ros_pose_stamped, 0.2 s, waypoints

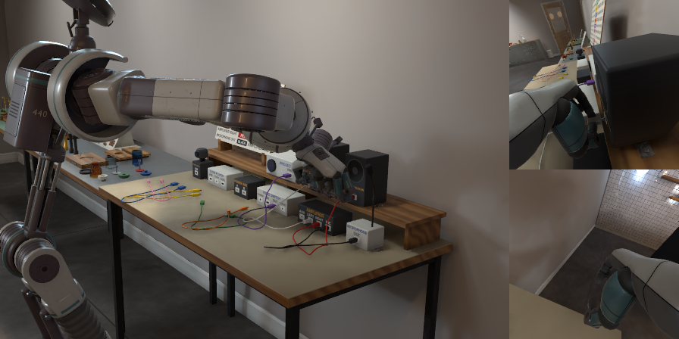R 577 -513 1038, 26 0 -97, -1 -100 0, 20, tips 24 30 133, 25 86 135, 9 54 93. L 869 -73 917, 36 7 -93, 11 -99 -3, 0, tips 22 -42 133, 27 -70 136, 9 -56 78. Base. Camera -589 -1731 1571, 57 78 -26, 81 -59 0
right_pose: {position: {x: 0.5774, y: -0.5132, z: 1.0376}, orientation: {x: 0.992, y: -0.004, z: 0.129, w: 0.001}}
right_gripper: {position: 0.0202}
right_thumb: {thumb_x: 0.0240, thumb_y: 0.0298, thumb_z: 0.1334}
right_index: {index_x: 0.0253, index_y: 0.0865, index_z: 0.1353}
right_middle: {middle_x: 0.0088, middle_y: 0.0543, middle_z: 0.0926}
left_pose: {position: {x: 0.8689, y: -0.0725, z: 0.9167}, orientation: {x: -0.981, y: -0.051, z: -0.186, w: 0.027}}
left_gripper: {position: 0.0000}
left_thumb: {thumb_x: 0.0221, thumb_y: -0.0421, thumb_z: 0.1327}
left_index: {index_x: 0.0271, index_y: -0.0696, index_z: 0.1361}
left_middle: {middle_x: 0.0089, middle_y: -0.0555, middle_z: 0.0780}
base: {forward: 0.0000, left: 0.0000, turn_left: 0.000}

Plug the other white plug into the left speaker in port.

right_pose: {position: {x: 0.5788, y: -0.5131, z: 1.0367}, orientation: {x: 0.992, y: -0.004, z: 0.128, w: 0.001}}
right_gripper: {position: 0.0201}
right_thumb: {thumb_x: 0.0239, thumb_y: 0.0297, thumb_z: 0.1334}
right_index: {index_x: 0.0252, index_y: 0.0864, index_z: 0.1353}
right_middle: {middle_x: 0.0089, middle_y: 0.0542, middle_z: 0.0919}
left_pose: {position: {x: 0.8795, y: -0.0714, z: 0.9168}, orientation: {x: -0.980, y: -0.056, z: -0.189, w: 0.025}}
left_thumb: {thumb_x: 0.0288, thumb_y: -0.0686, thumb_z: 0.1180}
left_index: {index_x: 0.0333, index_y: -0.0435, index_z: 0.1167}
left_middle: {middle_x: 0.0089, middle_y: -0.0555, middle_z: 0.0781}
base: {forward: 0.0001, left: 0.0000, turn_left: 0.000}
